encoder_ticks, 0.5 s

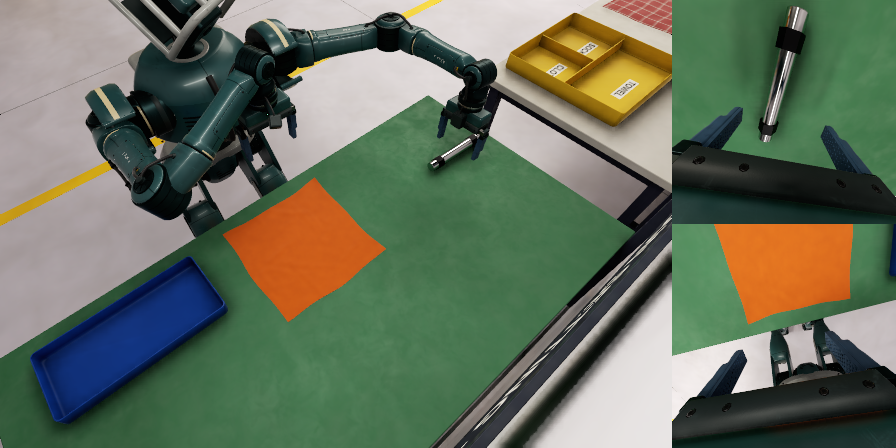R joints 99 3 -65 106 -73 111 -71, 285 44 1067, 0 0 -100, 0 -100 0, 110. L joints 94 70 -90 71 -84 92 -86, 485 505 932, 5 -10 -99, 100 4 5, 110. Torso joints 329. Base. Camera 944 -257 1755, -46 33 -82, 61 79 -2
3177,2079,1304,3256,1215,3310,1235,110,3123,2843,1026,2859,1089,3090,1067,110,329,0,0,2048

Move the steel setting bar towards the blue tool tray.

3176,2079,1303,3257,1214,3309,1235,110,3148,2842,999,2846,1029,3131,1033,110,331,0,0,2048
